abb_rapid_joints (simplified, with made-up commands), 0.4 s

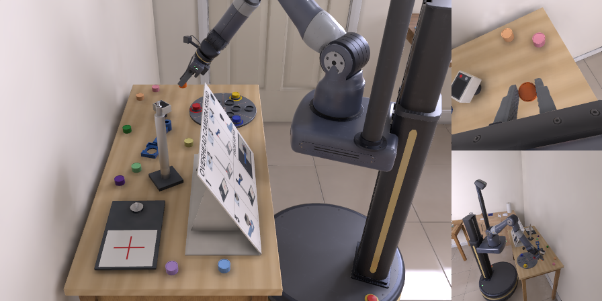R joints 20 61 81 78 21 75, 653 -135 77, 61 15 -78, 23 -97 -1, 28. Torso joints 518. Base. Camera -48 1255 898, 28 -75 -60, -94 -35 0
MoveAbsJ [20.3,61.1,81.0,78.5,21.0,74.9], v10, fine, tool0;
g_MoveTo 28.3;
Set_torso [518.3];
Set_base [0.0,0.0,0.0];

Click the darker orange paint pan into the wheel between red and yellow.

MoveAbsJ [25.8,55.2,96.2,98.1,21.5,51.9], v300, fine, tool0;
g_MoveTo 0.0;
Set_base [-0.1,0.0,0.0];
